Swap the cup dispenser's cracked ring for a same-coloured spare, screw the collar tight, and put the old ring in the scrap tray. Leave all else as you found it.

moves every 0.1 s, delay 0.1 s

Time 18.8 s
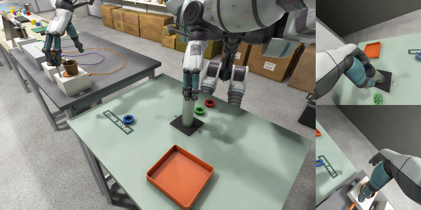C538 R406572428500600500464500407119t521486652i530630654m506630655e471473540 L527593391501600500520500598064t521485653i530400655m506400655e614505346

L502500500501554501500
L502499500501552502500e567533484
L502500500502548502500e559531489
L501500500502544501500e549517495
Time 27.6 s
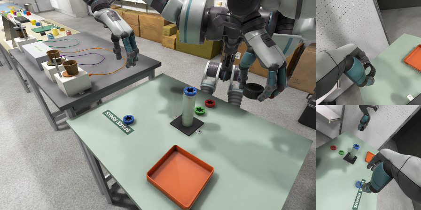C538 R470569409499600500572501430061t522517653i530598655m506599654e442503535 L574578366500600500445500583050t521478654i530408655m506408655e661499349

R547505484500476498500i500504500e499470452 L507506495e509505499
R549505483500476499500e501469448 L503503498
R552506482500475499500
R553507482501474499500
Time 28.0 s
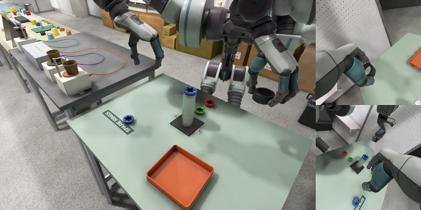C538 R489570403499600500591501458057t522520653i530597654m506598654e440495517 L578580364500600500445500583050t521478654i530408655m506408655e667501350

R553509482501474498500t500499500
R554509481500473498500
R554512482500473498500
R550515484500473499500
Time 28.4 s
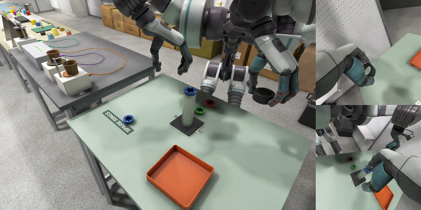C538 R511573396499600500600501494059t522518653i530598654m506598654e442487491 L578580364500600500445500583050t521478654i530408655m506408655e666501350

R540518487500476499500e507500437
R524519492500481498500e497514454
R510516497500488498500e490520473
R502509500e492515489
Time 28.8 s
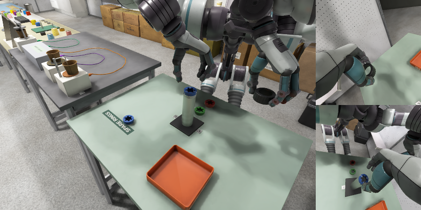C538 R527578391499600500597501524059t522518653i530598654m506598654e446485466 L579580363500600500445500583050t521478654i530408655m506408655e667501350

hold
hold
R501500500500500500500 Lt502487498i499508498m501504499
hold
